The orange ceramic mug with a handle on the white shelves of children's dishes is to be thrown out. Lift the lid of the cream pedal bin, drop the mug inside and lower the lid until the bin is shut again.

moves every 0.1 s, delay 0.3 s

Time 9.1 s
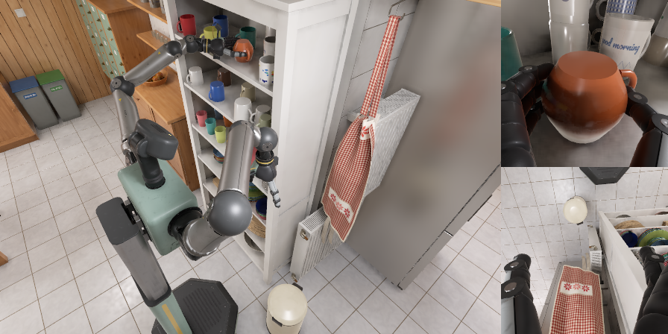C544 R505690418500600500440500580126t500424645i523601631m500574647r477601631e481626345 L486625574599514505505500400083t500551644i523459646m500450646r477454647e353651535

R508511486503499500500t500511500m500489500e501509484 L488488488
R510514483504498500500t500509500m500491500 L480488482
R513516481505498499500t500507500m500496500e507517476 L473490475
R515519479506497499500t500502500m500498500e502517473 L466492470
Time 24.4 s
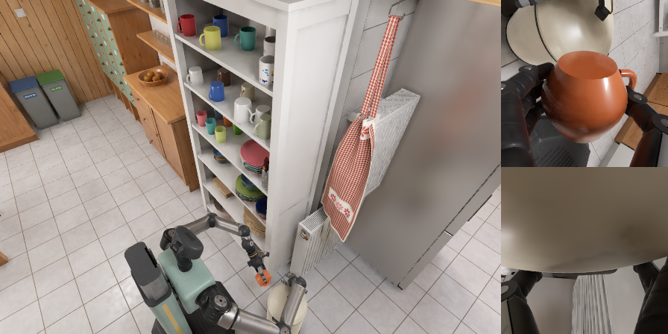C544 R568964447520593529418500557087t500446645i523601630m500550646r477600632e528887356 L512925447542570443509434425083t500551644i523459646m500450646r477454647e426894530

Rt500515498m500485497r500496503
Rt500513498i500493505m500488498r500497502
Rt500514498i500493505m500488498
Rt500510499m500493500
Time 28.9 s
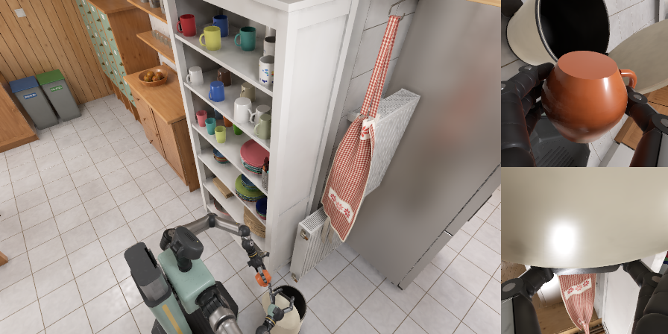C544 R540899408558495581419501558057t500461645i523603629m500536646r477603629e499845304 L512925447542570443509434425083t500551644i523459646m500450646r477454646e426894530

L504501496
L508504492501501499500
L515508487503501498500
L521512481504501498500
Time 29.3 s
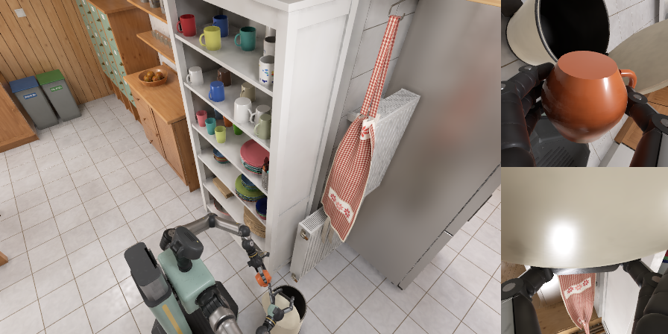C544 R540899408558494581418500558058t500461645i523603629m500536646r477603629e499845304 L513925447542570443509434425083t500551644i523459646m500450646r477454646e426894530

L526516477504501497500
Rt500505500 L529520474505501497500
L531524472506501496500
L531526472506502496500
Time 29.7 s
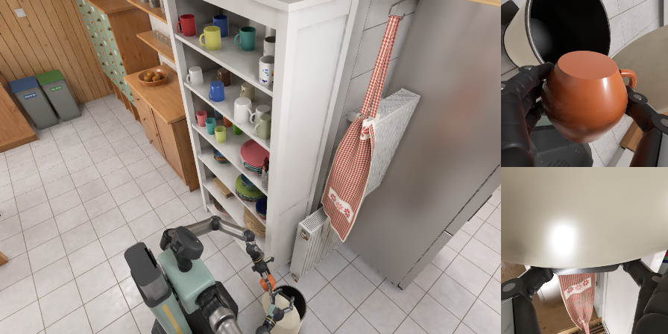C544 R540899408558494581419500558057t500461645i523603629m500536646r477603629e499845304 L523931438543572445505438422083t500551644i523459646m500450646r477454646e435894522

L529529474507502496500
L527531475507502495500
L523534477508502495500
L519536481508502495500e515497469
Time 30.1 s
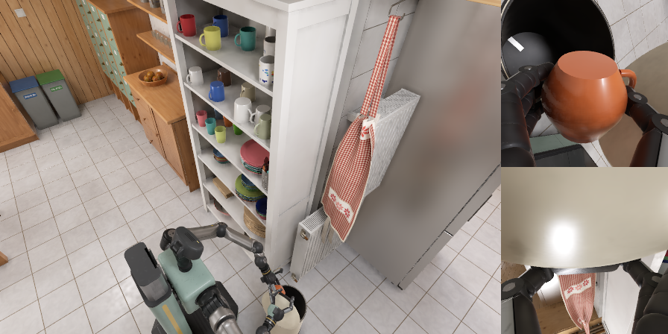C544 R540899408558494581419500558057t500461645i523603629m500536646r477603629e499845304 L535941428544574450501444417083t500551644i523459646m500450646r477454646e443894511

L514534485507502495500e514491475
L510530490507502495500e510494479
L505522494505502496500
L502515496503501498500t500470497i500517498m500517500r500518499
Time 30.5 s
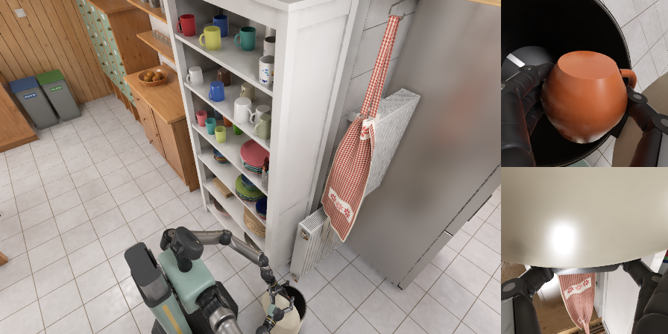C544 R540899408558494581419500558057t500461645i523603629m500536646r477603629e499845304 L545957418547577456495453412083t500551644i523459646m500450646r477454646e451893496

Rt500505499 L500507498t500490500i500506500m500506500r500506500
Lt500501500i500499500m500499500r500499500
L499498500500500499500
Lr500499500
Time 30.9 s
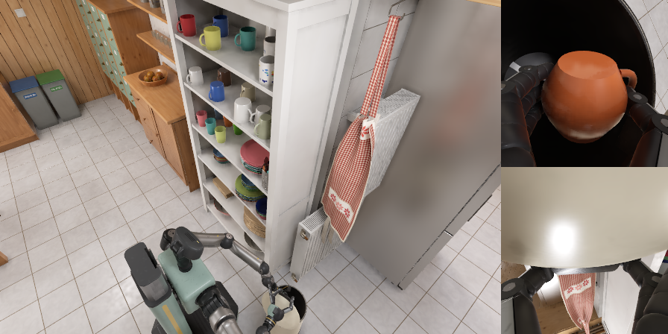C544 R540899408558494581419500558057t500461645i523603629m500536646r477603629e499845304 L547967416549578460491459409083t500551644i523459647m500450646r477453647e454892489

Lt500501500i500499500m500499500
Lt500502500i500498500m500498500r500498500
Rt500504500 Lt500506500i500491500m500494500r500494500
Lt500508500i500486500m500491500r500491500
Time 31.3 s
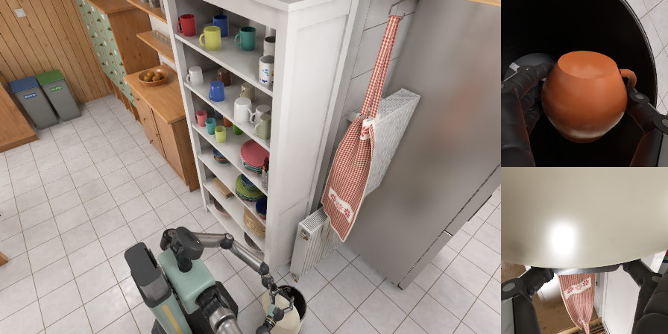C544 R540899408558494581418500558057t500462645i523603629m500536646r477603629e499845304 L547967416549577461491460409088t500553644i523457647m500448646r477451647e454893489

Rt500503500 Lt500509500i500484500m500489500r500489500
Lt500510500i500486500m500489500r500489500
Lt500510500i500489500m500490500r500491500
Lm500495500
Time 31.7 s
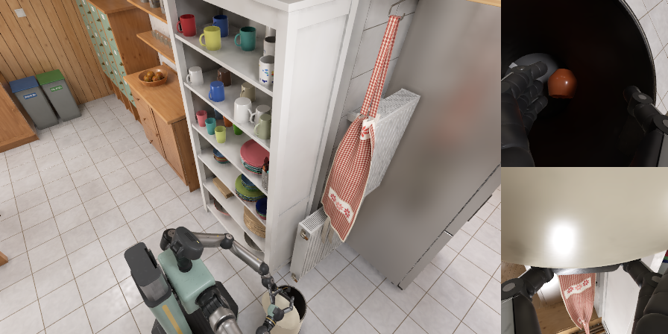C544 R540899408558494581418500558057t500462645i523603629m500536646r477603629e499845304 L547967416550577460491460409100t500559645i523447647m500441646r477444647e454893489

Lt500504500m500499500
Lm500502500
Lm500503500
hold
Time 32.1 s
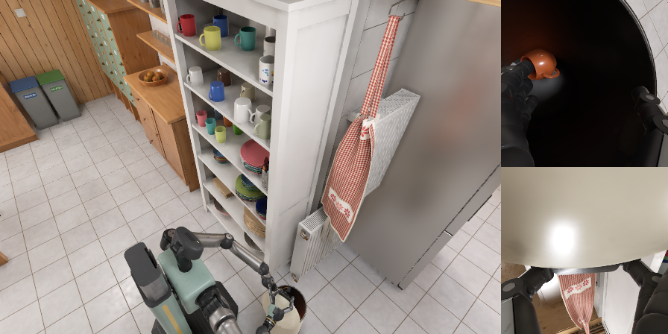C544 R540899408558494581418500558057t500461645i523603629m500536646r477603629e499845304 L547967416549577461491460409120t500568645i523434647m500430646r477433647e454893489

Lm500501500
hold
hold
hold
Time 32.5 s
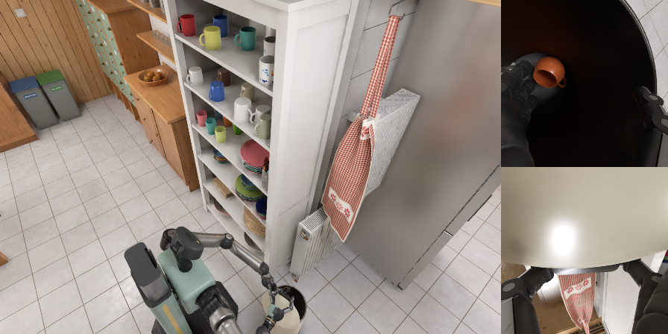C544 R540899408558494581418500558057t500461645i523603629m500536646r477603629e499845304 L547967416549577461491460409118t500569644i523433647m500433647r477433647e454893489

hold
hold
hold
hold
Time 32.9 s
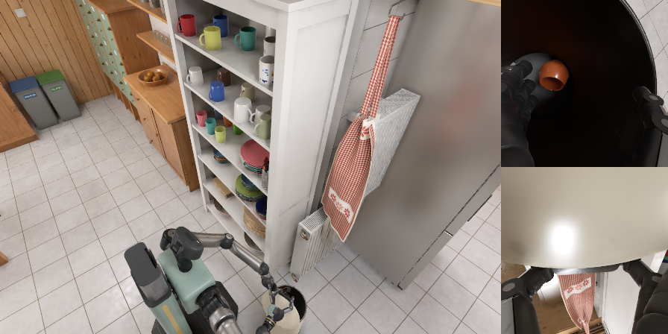C544 R540899408558494581418500558057t500461645i523603629m500536646r477603629e499845304 L547967416549577461491460409118t500569644i523433647m500433647r477433647e454893489

hold
hold
hold
hold
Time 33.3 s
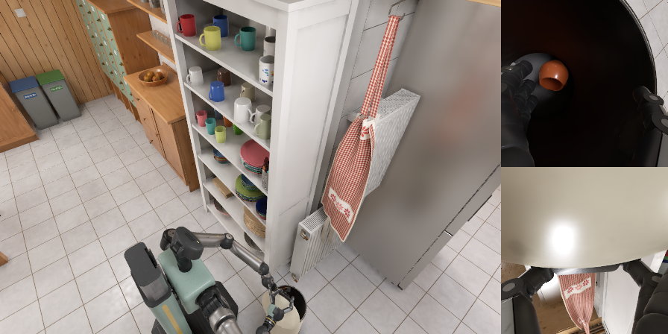C544 R540899408558494581418500558057t500461645i523603629m500536646r477603629e499845304 L547967416549577461491460409118t500569644i523433647m500433647r477433647e454893489

hold
hold
hold
hold
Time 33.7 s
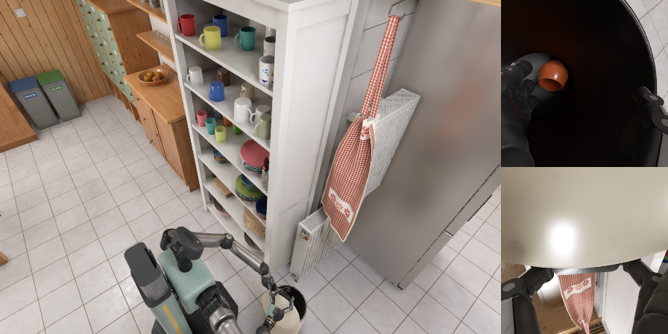C544 R540899408558494581418500558057t500461645i523603629m500536646r477603629e499845304 L547967416549577461491460409118t500569644i523433647m500433647r477433647e454893489

Rt500503500 L499494502499500501500t500502501i500497500m500497500r500497500
L497487504498499501500t500506501i500493500m500493500r500494500
L495478506496498502500t500506500m500493500r500494500
L492472509495498503500t500504500r500496500
L488467513493498504500i500499500
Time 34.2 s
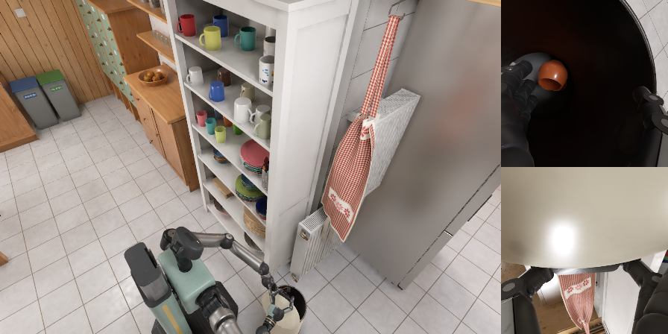C544 R540899408558494581418500558057t500461645i523603629m500536646r477603629e499845304 L547965416549577460491459409121t500570645i523432647m500432646r477431647e454892491

L483464516492498504500
L478463520492498504500
L475465523493498504500
L472468525493498504500
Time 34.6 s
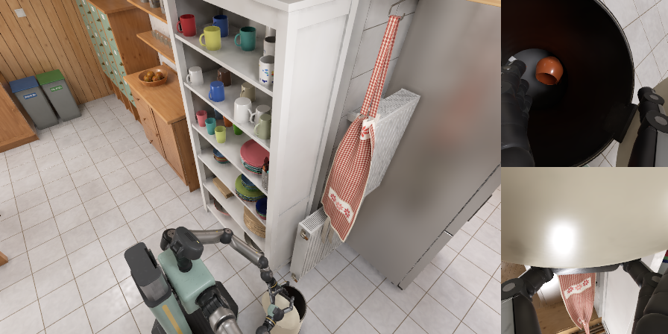C544 R540899408558494581418500558057t500461645i523603629m500536646r477603629e499845304 L543953421547576455496451413126t500576645i523426647m500426646r477426646e451889502

L470470526493498504500
L468473527494499504500e475500532
R499501503499500501500 L467476528494499504500
R502503507497500502500 L467480529495499503500
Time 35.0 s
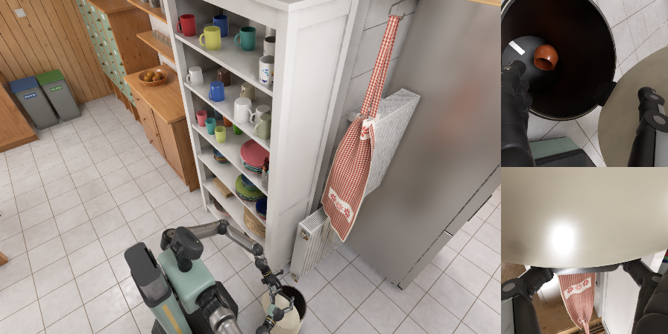C544 R540899408558494581418500558057t500461645i523603629m500536646r477603629e499845304 L533940429545574450501443418126t500576645i523426647m500426646r477426646e445888514

R506505513495500504500 L468482529496499503500
R512508520492500506500t500504499 L472487525497500502500
R516512526489500509500 L477491522497500502500
R518516529487500510500 L483495518
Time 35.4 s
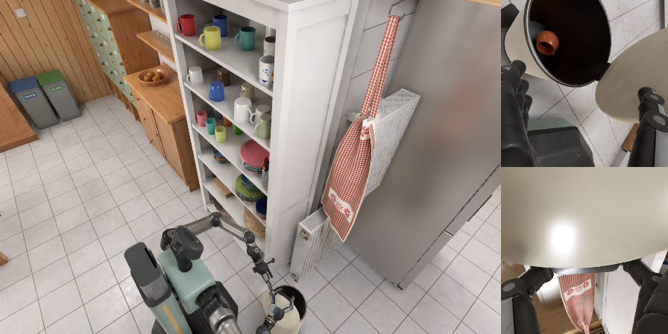C544 R541900409558496581419501558058t500461645i523603629m500536646r477603629e499845304 L519929442543571445506437423126t500576645i523426647m500426646r477426646e432887528

R519518530486500510500 L489497512
R518520529486500511500t500505500 L494499506
R518522527485500511500t500506500 L498499502
R517525526485500511500
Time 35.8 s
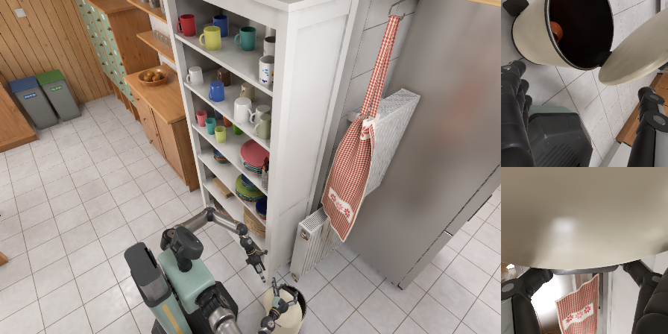C544 R549906421557517580418500558059t500460645i523603629m500536646r477603629e501846305 L509925452542571443509434425126t500576645i523426647m500426646r477426646e421886538

R516526524485500510500
R515528523485500510500t500507500
R513530522485501511500
R512531520486501511500
